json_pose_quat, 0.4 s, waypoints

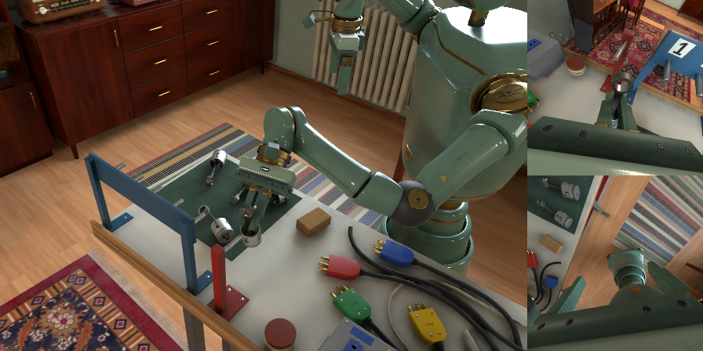R 405 56 1139, 0 0 -100, 0 -100 0, 110. L 631 427 1012, 36 69 -63, 89 -46 0, 11. Camera 648 1024 1606, -6 -78 -62, -100 5 3
{"right": {"position": [0.405, 0.056, 1.139], "rotation": [0.002, -1.000, 0.001, 0.000], "gripper": 0.110}, "left": {"position": [0.631, 0.427, 1.012], "rotation": [0.221, -0.772, -0.470, -0.366], "gripper": 0.011}}

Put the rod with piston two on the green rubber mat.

{"right": {"position": [0.406, 0.056, 1.139]}, "left": {"position": [0.644, 0.371, 1.020], "rotation": [0.173, -0.731, -0.621, -0.227], "gripper": 0.000}}
